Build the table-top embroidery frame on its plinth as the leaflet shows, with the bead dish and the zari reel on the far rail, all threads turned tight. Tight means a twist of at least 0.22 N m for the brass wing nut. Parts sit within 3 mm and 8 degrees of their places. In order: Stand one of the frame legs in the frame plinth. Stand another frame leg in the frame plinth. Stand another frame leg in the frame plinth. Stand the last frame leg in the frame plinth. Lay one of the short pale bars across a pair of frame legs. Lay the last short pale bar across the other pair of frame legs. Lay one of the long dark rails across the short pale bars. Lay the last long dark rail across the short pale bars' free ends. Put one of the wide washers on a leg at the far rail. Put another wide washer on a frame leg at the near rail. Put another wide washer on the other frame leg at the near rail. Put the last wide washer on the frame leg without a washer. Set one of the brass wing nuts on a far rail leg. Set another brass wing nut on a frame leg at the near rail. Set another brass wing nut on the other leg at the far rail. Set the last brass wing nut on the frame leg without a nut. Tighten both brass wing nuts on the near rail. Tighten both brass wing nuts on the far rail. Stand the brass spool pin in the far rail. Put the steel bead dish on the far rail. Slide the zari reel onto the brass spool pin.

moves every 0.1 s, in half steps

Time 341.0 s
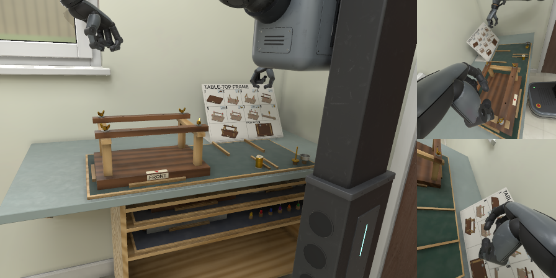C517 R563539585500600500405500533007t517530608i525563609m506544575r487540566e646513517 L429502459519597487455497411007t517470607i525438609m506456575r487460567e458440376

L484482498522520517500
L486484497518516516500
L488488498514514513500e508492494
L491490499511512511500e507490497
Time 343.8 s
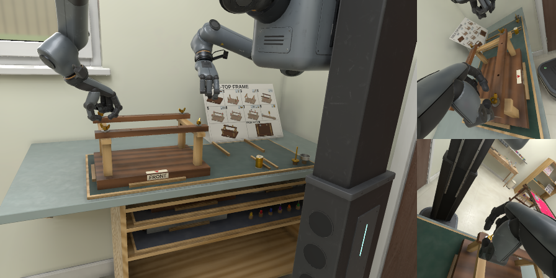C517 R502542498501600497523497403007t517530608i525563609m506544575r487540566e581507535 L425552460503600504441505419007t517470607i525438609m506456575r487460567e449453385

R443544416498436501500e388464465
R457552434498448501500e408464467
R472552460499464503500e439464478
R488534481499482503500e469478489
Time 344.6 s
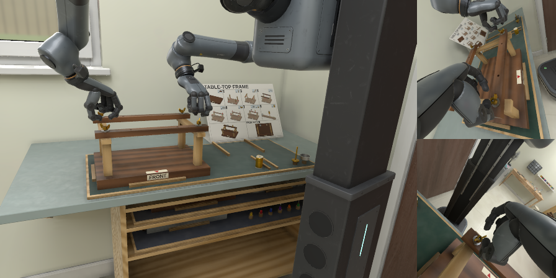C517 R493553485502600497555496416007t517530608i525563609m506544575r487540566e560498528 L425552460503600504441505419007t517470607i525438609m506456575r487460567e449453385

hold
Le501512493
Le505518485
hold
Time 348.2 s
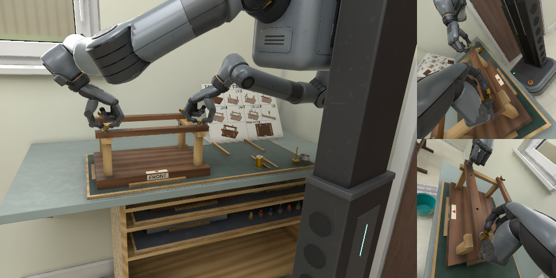C517 R494559488497600500405497532007t517529607i525563609m506544575r487540566e603532510 L425558460504600502405504468008t517471608i525437609m506456575r487460567e457503389

R504498498503620501500e452536392 L500500500500528500500
R503498497503620501500t501501500 L501500502500528500500e495506524
R503498497502620499500e418506404 L503500501500528500500
R502496495502604499500e417490442 L503500501500524500500
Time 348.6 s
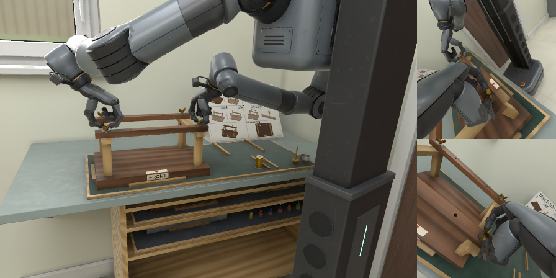C517 R495559487498600502463498593007t517530607i525562608m506544575r487540566e591537488 L426558460504600502401504488008t517471608i525437609m506456575r487460567e456504394

R501496497504562498500t502501500 L501500502498514501500t500498500
R498496501504506498500i500500501e484494520 L501500502498490501500
R499494503500444500500e527496573 L501496502500442500500
R498490505500400500500 L500492500500400500500
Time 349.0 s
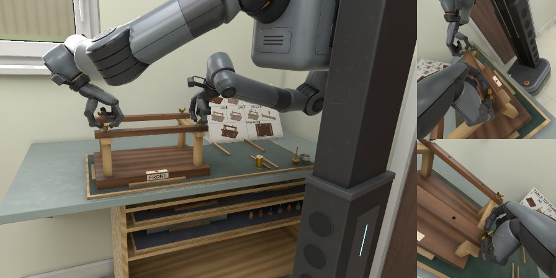C517 R494559487498600503462496592007t518530608i525563609m506544575r487540566e587536492 L425558461504600502403504474007t518470608i525437609m506456575r487460567e457504392

R500484504500384500500 L499486498500382500500t499498499
R498480501500380500500t499500500 L498482496500380500500t500500499e567516407
R497478499500380500500 L497480497500380500500e576518412
R496480502498380501500 L495482498500378500500t500501500e581516420
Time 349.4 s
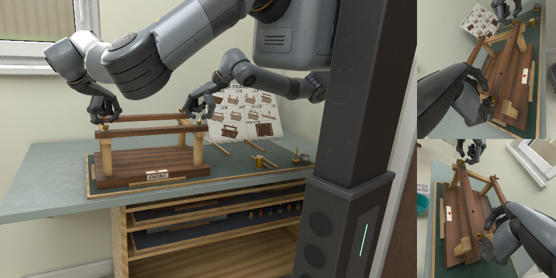C517 R494555487497600502402497520007t518530608i525563609m506544575r487540566e599529516 L425554460502600503468504405006t517469607i525437609m506456575r487460567e470507373

R496488502498380501500e509424605 L497490499501378502500e586522437
R494492502498380501500e486410599 L499494498501380502500e590536462
R496494500498384501500e460404586 L501496497501386502500
R496494500497388499500 L501498497501390502500e582570524
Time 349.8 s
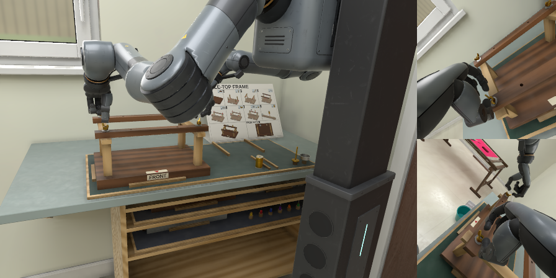C517 R494554487497600499421497438007t518530608i525563609m506544575r487540566e597511536 L424553459500600503551503414007t517470607i525437609m506456575r487460567e487515365

R497498497497390499500e423428535 L501500497501388502500
R497498497497386499500 L502498499499384503500
R498498494497382499500 L502498499497382503500
R500496494497380499500 L502498499497380503500
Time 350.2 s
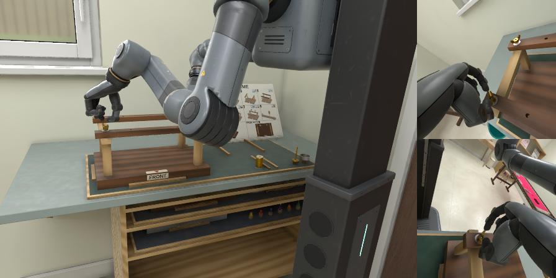C517 R493554486499600498494498400007t518530608i525563609m506544575r487540566e578498540 L425553458498600502598503482007t517470607i525437609m506456575r487460567e501530380

R501498493497378499500 L504500500499378503500
R501504493499384498500e393468447 L504504500498386501500e498532624
R500518496499424498500 L504518500496424502500
R499530498501474497500 L503530501496474502500
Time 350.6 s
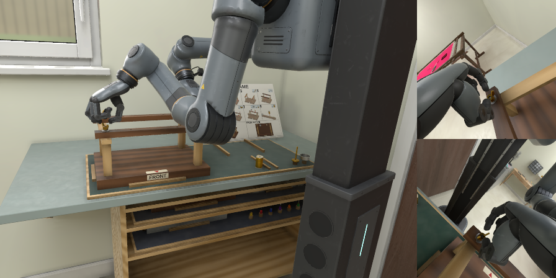C517 R493557486501600497557497418007t518530608i525563609m506544575r487540566e559493531 L425556458497600500588503547007t517470607i525437609m506456575r487460567e503538402

R502526499501538497500 L500526500498538501500
R502510499500590500500 L500510500500590500500e501476393
R502500504501616502500e608536550 L500500500500616500500e490458368
R500498504501620502500 L501498502502622499500
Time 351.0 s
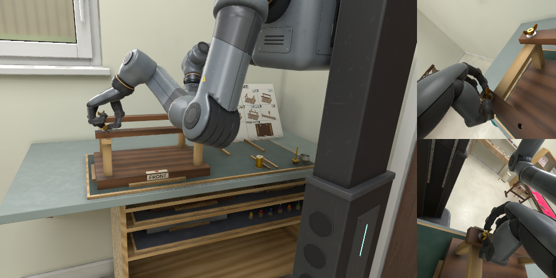C517 R493559486500600498496498400007t517530608i525563609m506544575r487540566e571499536 L425559458497600501599503484007t517470607i525437609m506456575r487460567e502533385

R500498504498618501500 L499498503502620499500
R500498504498612501500i500500499 L499498503503614501500
R500498504499610503500e590546492 L499498503504610498500
R503496501499608503500 L499498503504606498500
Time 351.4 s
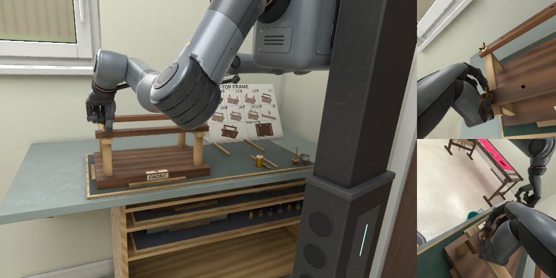C517 R493559487498600498424497435007t517530608i525563609m506544575r487540566e592506539 L424559459499600503555503416007t517470607i525437609m506456575r487460567e491517365

R502496499499606503500 L499498503504604498500e410406473
R503498501502606504500e548594414 L498498501502604499500i500501499e415426504
R503498501502608504500 L497496503502606499500
R503498501501614502500 L500496504502614499500e423480559
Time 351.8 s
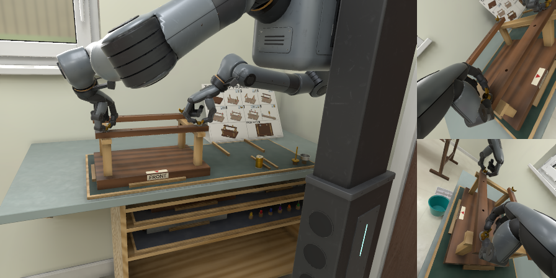C517 R494559488497600499400497507007t517530608i525563609m506544575r487540566e602524523 L424559460500600503481503402008t517470608i525437609m506456575r487460567e473502364

R502498499501618502500 L502494504503620497500
R504498498503622501500e453548389 L502494504503622497500i500502500
R504496498502624499500e432528396 L502494504501622497500
R503496497502624499500t501501499 L503496503500622500500
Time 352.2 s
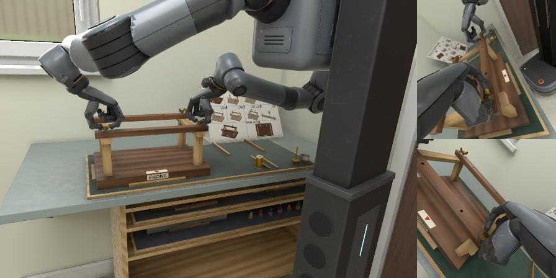C517 R495559487498600501442498582008t517529608i525563609m506544575r487540566e594535500 L425559460503600503412504453008t517471608i525437609m506456575r487460567e459500382

R503498497502610499500e419500417 L503494503500610500500
R503496497504568498500 L503494501499568498500
R502496499504512500500t502501500i500499501 L501496502499514498500t500498500i500501499
R501494502500450500500e528498556 L501494502500452500500
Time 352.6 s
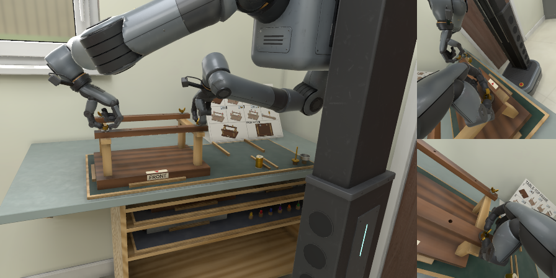C517 R495559487499600503472496596007t517530607i525562609m506544575r487540566e584535489 L425558461504600502401504484007t517471608i525438609m506456575r487460567e454500394

R499490503500404500500 L500490500498404501500t500498499
R499484503500384500500 L500484500498384501500e547502402
R498480501500380500500t499500500i500501499e565468603 L497480499500380500500t500500499i500499500e559500399
R496478502498378501500e553452606 L497480497500378500500t500501500e566494400
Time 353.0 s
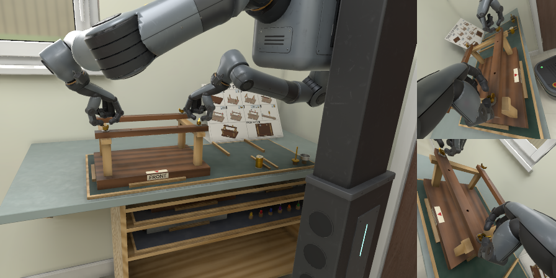C517 R494556487497600502409497542006t518530607i525562609m506544575r487540566e597531511 L425555460502600503447504415006t517469607i525438608m506456575r487460567e463500375

R496480502498382501500e533436608 L497482497501382502500e568492410
R496486502498386501500e512422606 L498490496501386502500e568498425
R496492500498392501500 L501496497501392502500e567514448
R496494500498396501500 L502496499503396501500
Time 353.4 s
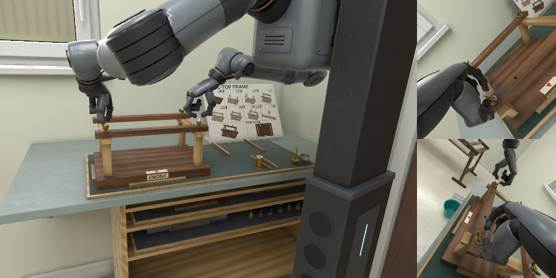C517 R494554487497600500408497462007t518530607i525563609m506544575r487540566e599516532 L424553459500600503526503404007t517470607i525437608m506456575r487460567e476500360

R496498500498396501500 L503496501503396503500e575576503
R496498500497396499500e434420543 L503498501502396504500
R497496497497392499500 L502498499499392503500
R498496494497388499500 L502498499499388503500
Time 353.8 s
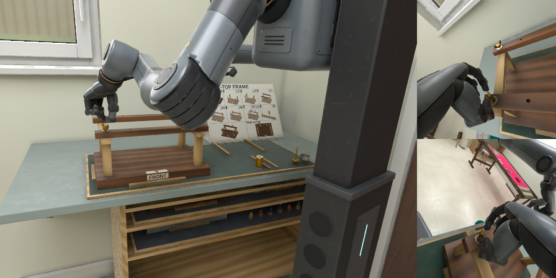C517 R493554487498600498461498408007t518530607i525563609m506544575r487540566e586499542 L425553458498600503587503450007t517470607i525437608m506456575r487460567e491517365

R498498494497384499500 L503498501499384503500
R500498494497382497500 L503500501498382501500
R501500493498378496500 L504502500498378501500e501556630
R501502493499398498500e407470448 L505502502496398502500
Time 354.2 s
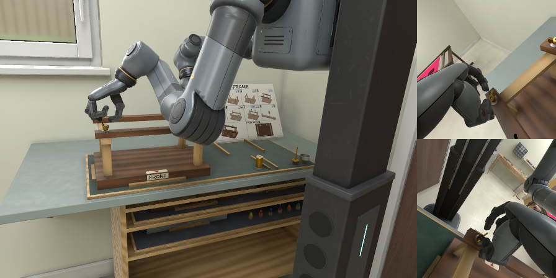C517 R493555486501600497544497410007t518530607i525563609m506544575r487540566e564494535 L425554458497600501594502534007t517470607i525437608m506456575r487460567e495532388

R500500496499442498500 L505500502496444502500
L504500500498482501500
hold
hold
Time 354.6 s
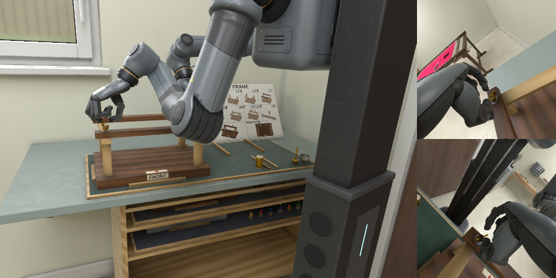C517 R494555485502600497558496418007t518530607i525563609m506544575r487540566e557491531 L426554458497600500588503548007t517470607i525437608m506456575r487460567e495534397

hold
L498500501
L496500502
R500500500 L498500501
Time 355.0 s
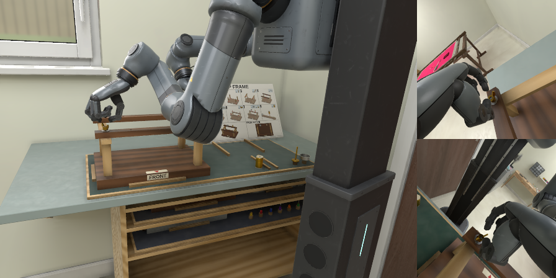C517 R493555485502600497558496418007t518530607i525563609m506544575r487540566e557491531 L425554458497600500588503548007t517470607i525437608m506456575r487460567e495534397

R500500500
hold
hold
R500518500 L500518500
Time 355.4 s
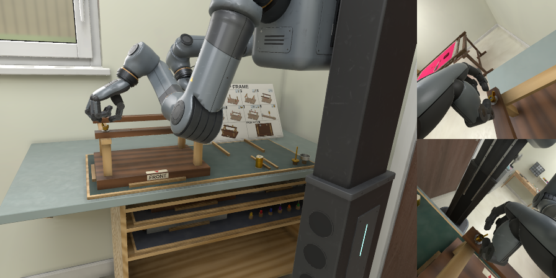C517 R493555485502600497558497418007t518530607i525563609m506544575r487540566e557491530 L425554458497600500588503548007t517470607i525437608m506456575r487460567e495534397

R499534498500508500500 L502534499500508500500
R498526501500548500500 L499526498500548500500
R497508503501594502500e577518550 L497508499500594500500
R500500506501616502500e604516560 L500500500500616500500
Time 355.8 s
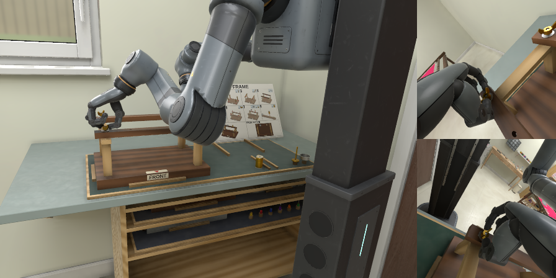C517 R492560486500600497515497401007t517530607i525563608m506544575r487540566e565495534 L424559458497600500600503504007t517470607i525437609m506456575r487460567e496531385

R504498505501618502500 L501498502502620499500
R502498506498612501500 L499498503504612498500i500501500
R498498505498606501500i500499501 L497498503504606498500e452406416
R499498503499600503500 L497500503502600499500
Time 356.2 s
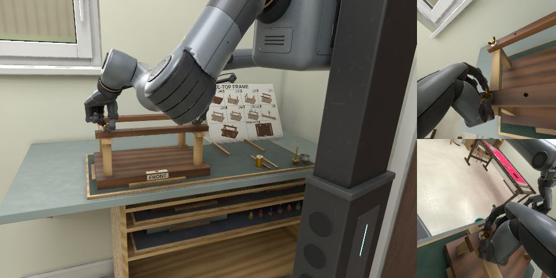C517 R493560487499600498439498421007t517530608i525563609m506544575r487540566e585498543 L424559459498600502571503430008t518470607i525437609m506456575r487460567e489515363

R500496500499594503500e575558481 L499498503502594499500
R503496501499590503500 L501498502504590498500i500501500
R503498503499590503500 L499498503502588499500i500502500e422400505
R503498501502588504500 L496498502502586499500
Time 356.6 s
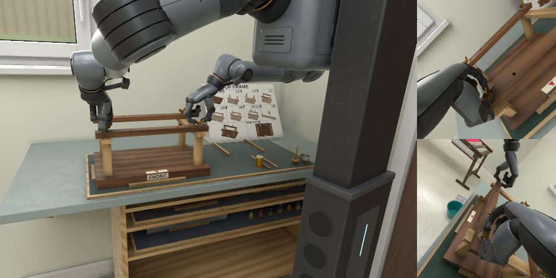C517 R493559487497600498403497475007t517530608i525562610m506544575r487540566e599512535 L424559460499600503514503401008t518471607i525437609m506456575r487460567e472492359

R503498501501590502500i500500499 L498498501502588499500t499499500e450482541
R502498499503600501500 L502496504501600497500
R502500499503610501500 L502496506501612497500
R504500498502618499500 L502496506503618497500
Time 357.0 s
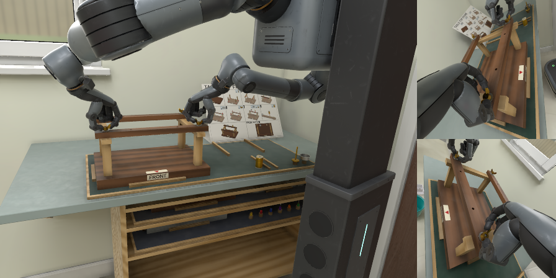C517 R494559488496600501412496547007t517530608i525563609m506544575r487540566e600529516 L425559460501600503443504418007t517471608i525438609m506456575r487460567e462492371

R504498498502620499500t501501500e438546385 L503496503501620497500
R503498497502622499500 L503496503499622498500t500498500
R503498497502612499500e421508401 L503496503499614498500
R503498497502572499500 L503494503499572498500
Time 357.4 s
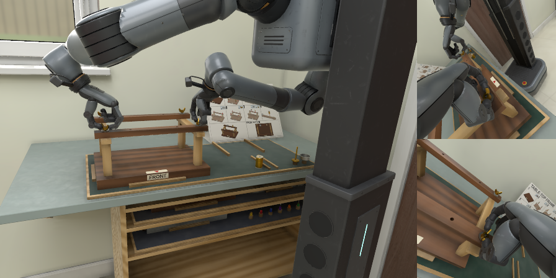C517 R494559487498600502475497597007t517530608i525563609m506544575r487540566e586535492 L425559460504600502401504487007t517470608i525438609m506456575r487460567e453496391

R502498499504518498500t502501499 L503494501500520500500
R500496500502456499500e523496549 L503494501498458501500
R499492503500406500500 L500490500498408501500
R500486504500384500500 L497486499498384501500i500499500
